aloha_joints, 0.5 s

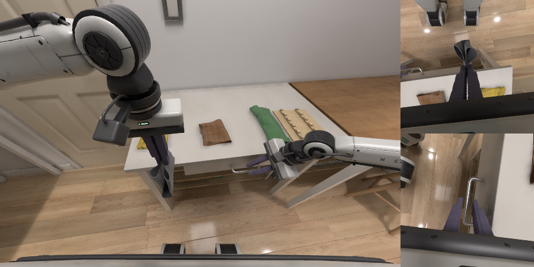R joints 93 66 -121 119 -99 40 -48, 411 -212 746, 19 37 -91, 96 13 26, 22. L joints 101 33 -81 122 106 -98 99, 330 97 957, 0 0 -100, -14 99 0, 4. Torso joints 293. Base. Head 0 48. Camera 149 0 1261, 67 0 -74, 0 -100 0
[1.758, 0.576, -1.415, 2.130, 1.844, -1.706, 1.721, 0.03, 1.618, 1.153, -2.113, 2.070, -1.728, 0.701, -0.838, 0.18, 0.293, 0.000, 0.000, 0.000, 0.002, 0.839]

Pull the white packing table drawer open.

[1.759, 0.575, -1.416, 2.129, 1.844, -1.707, 1.720, 0.01, 1.575, 1.109, -2.115, 2.035, -1.764, 0.664, -0.809, 0.18, 0.293, 0.000, 0.000, 0.000, 0.003, 0.839]
